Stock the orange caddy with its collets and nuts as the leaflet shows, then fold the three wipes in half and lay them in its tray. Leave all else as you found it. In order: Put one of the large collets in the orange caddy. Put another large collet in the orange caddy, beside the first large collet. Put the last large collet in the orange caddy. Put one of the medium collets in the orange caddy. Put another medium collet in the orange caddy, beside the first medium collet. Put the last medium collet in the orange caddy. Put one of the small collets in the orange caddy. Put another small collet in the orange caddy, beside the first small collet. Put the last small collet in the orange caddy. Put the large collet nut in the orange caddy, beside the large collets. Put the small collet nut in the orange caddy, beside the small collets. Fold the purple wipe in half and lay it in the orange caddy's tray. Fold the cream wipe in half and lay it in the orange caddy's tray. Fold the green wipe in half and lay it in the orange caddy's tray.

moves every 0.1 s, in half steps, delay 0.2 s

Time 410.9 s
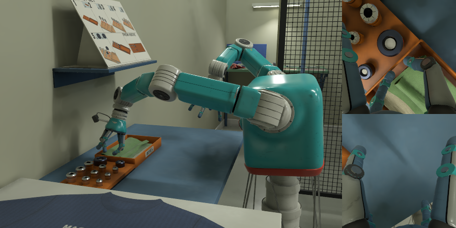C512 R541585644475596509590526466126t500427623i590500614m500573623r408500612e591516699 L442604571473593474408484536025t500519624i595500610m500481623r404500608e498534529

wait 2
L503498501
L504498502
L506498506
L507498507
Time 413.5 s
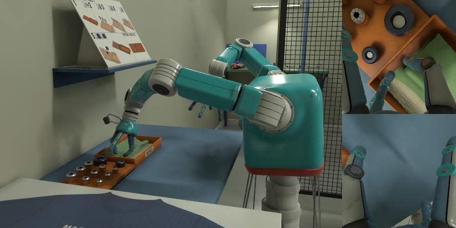C512 R541585644475597509590526466126t500427623i590500614m500573623r407500611e591516699 L452606571473593474408484536025t500519624i595500610m500481623r404500608e498529525

hold
hold
L500498500498500501500
L498496501
L494496502
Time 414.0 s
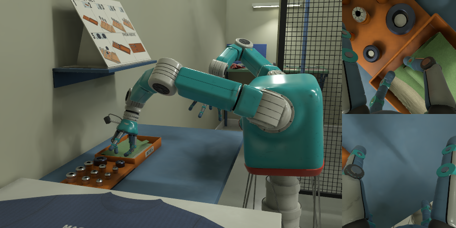C512 R541585644475597509590526466126t500427623i590500614m500573623r407500612e591516699 L453605571473593474408483536025t500519624i595500610m500481623r404500608e498528525

L492494503497500499500
L490494504496500500500
L487494506
L484494505497500502500
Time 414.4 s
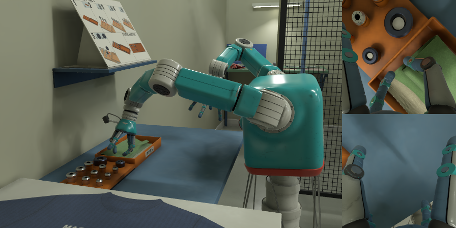C512 R541585644475597509590526466126t500427623i590500614m500573623r407500612e591516699 L451605571473592472408484536025t500519624i595500610m500481623r404500608e498529527

L483492506497500502500
L485492507497500502500
L487494506497500502500
L489498505
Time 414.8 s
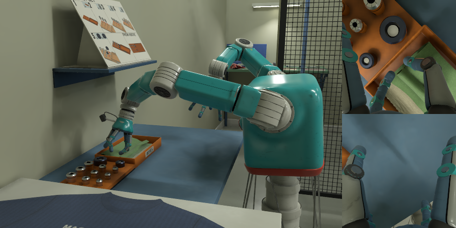C512 R541585644475597509590526466126t500427623i590500613m500573623r407500612e591516699 L447604573472591470408484537025t500519624i595500610m500481623r404500608e499532530

L492500503498500501500
L497500502498500501500
L498500501498500501500
hold
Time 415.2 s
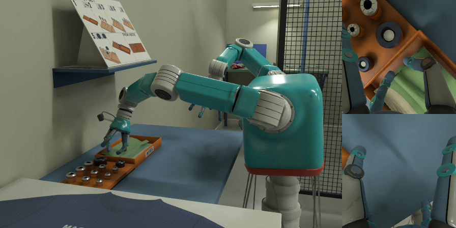C512 R541585644475597509590526466126t500427623i591500613m500573623r407500612e591516699 L445604574471590468408484537025t500519624i595500610m500481623r404500608e500534533

hold
hold
L502498499
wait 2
L502498499
L502500499
hold
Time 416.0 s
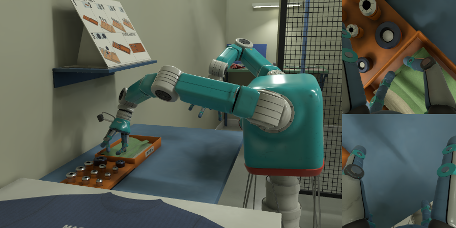C512 R541585644475597509590526466126t500427623i591500613m500573623r407500612e591516699 L445605574471590468409484537025t500519624i595500610m500481623r404500608e500535534

hold
L502498499
L502500499
hold
hold
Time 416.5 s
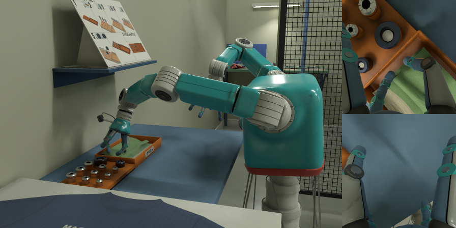C512 R541585644475597509590526466126t500427623i591500613m500573623r407500612e591516699 L445605574471590468409484537025t500519624i595500610m500481623r404500608e500535534

L503498501
L503500501
hold
hold
L502498499
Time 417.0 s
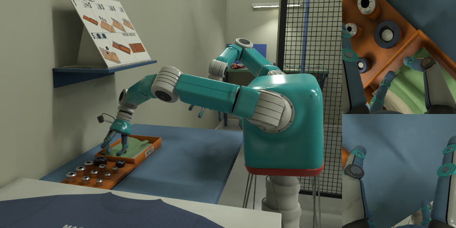C512 R541585644475597509590526466126t500427623i591500613m500573623r407500612e591516699 L445606574471590468409484537025t500519624i595500610m500481623r404500608e500536534

hold
L502500499
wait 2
L502498499
L500500500
Ri503500497
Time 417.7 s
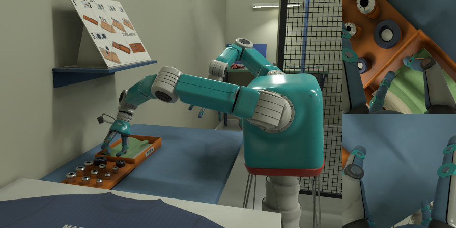C512 R541585644475597509590526466126t500427623i591500613m500573623r407500612e591516699 L445606574471590468409484537025t500519624i595500610m500481623r403500608e500536534

L502496499r501500500
Ri502500498
Ri503500498
hold
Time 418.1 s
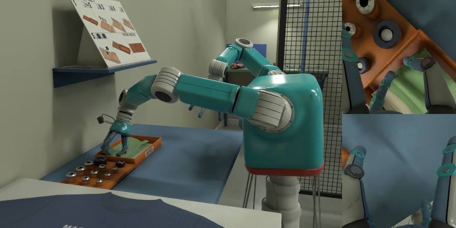C512 R541585644475597509590526466126t500427623i590500613m500573623r407500612e591516699 L445607574471590468409484537025t500519624i595500610m500481623r404500608e499536534

Lr501500501
Ri503500497 Lr500500501
Ri503500497
Ri503500497 L503496501r501500501
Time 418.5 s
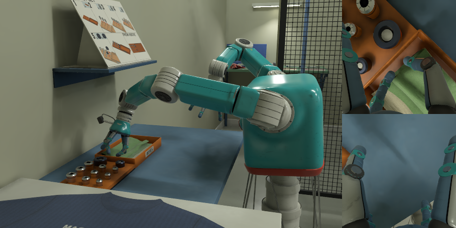C512 R541585644475597509590526466126t500427623i592500612m500573623r407500612e591516699 L445607574471590468409484537025t500519624i595500610m500481623r404500608e499536534

Ri506500495 L503494501
L504494500
L506496498
Ri502500498 L508496497r499500499
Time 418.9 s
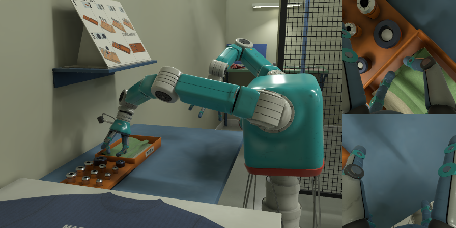C512 R541585644475597509590526466126t500427623i593500611m500573623r407500611e591516699 L445606574471590468409484537025t500519624i595500610m500481623r405500609e500536534

L510496496
L511496495
L514498496
L512496497
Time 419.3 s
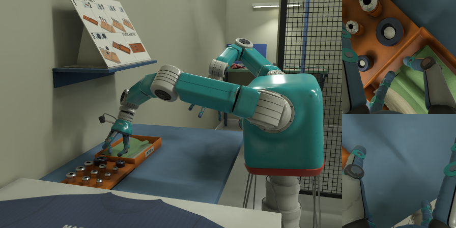C512 R541585644475597509590526466126t500427623i596500608m500573623r407500611e591516699 L446606573471590468408484537025t500519624i595500610m500481623r404500608e499535533

L511496495
L511496495
L512496497
L514496496
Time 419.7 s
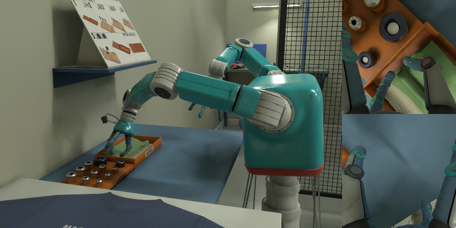C512 R541585644475597509590526466126t500427623i597500608m500573623r407500611e591516699 L449606572471590468409484537025t500519624i595500610m500481623r404500608e499533531

L514496496
L511496495
L511496495
L512494497
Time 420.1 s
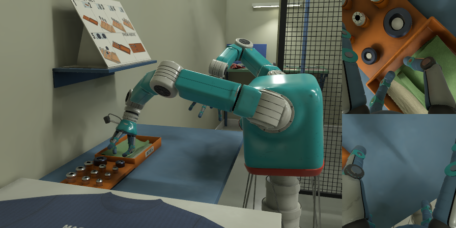C512 R541585644475597509590526466126t500427623i597500608m500573623r407500611e591516699 L452606571471590468409484537025t500519624i595500610m500481623r404500608e499531530

L511494498
L508496497
Rr497500497 L506496498
hold
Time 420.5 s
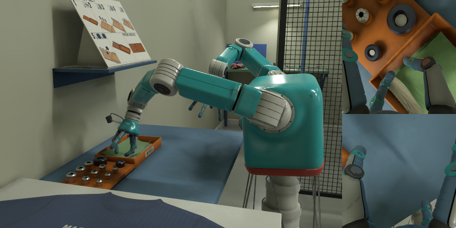C512 R541585644475597509590526466126t500427623i597500608m500573623r407500611e591516699 L454606571471590468409484537025t500519624i595500610m500481623r404500608e499529529

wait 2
L502494499
L502488496
L502478496
L502470496
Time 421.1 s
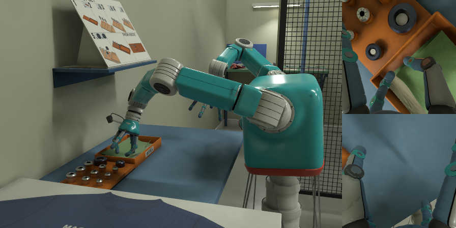C512 R541585644475597509590526466126t500427623i597500608m500573623r407500611e591516699 L454605571471590468408484537025t500519624i595500610m500481623r404500608e499528528

L507462493504500500500
L515458486506502498500t500503499m500496500
L526458474509502499500t500512499m500488500
L538462464509502499500t500520500m500480500
